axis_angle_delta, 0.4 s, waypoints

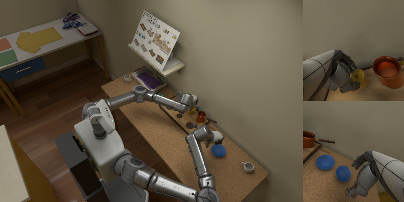R 626 -333 162, 5 -1 -100, 97 -26 5, 69, tips 12 8 134, 26 93 136, 7 93 135, -11 43 71. L 800 7 78, 7 5 -100, -94 -34 -8, 41, tips 14 -21 134, 26 -78 135, 6 -79 135, -11 -43 70. Base. Camera -116 -690 1360, 40 54 -74, 79 -61 -1

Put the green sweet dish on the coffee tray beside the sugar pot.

right position: 0.0 0.0 0.0; rotation: 0.39 -0.89 -0.24 0.2; gripper: 6.9; thumb: 0.0 0.0 0.0; index: 0.0 -0.1 0.0; middle: 0.0 0.0 0.0; ring: 0.0 0.1 -0.1
left position: 0.0 0.0 0.0; rotation: -0.69 0.71 0.13 0.1; gripper: 7.5; thumb: -0.3 1.8 -0.1; index: 0.0 -1.8 0.0; middle: 0.0 -1.7 0.0; ring: 0.0 0.0 0.1
base: 0.0 0.0 0.0
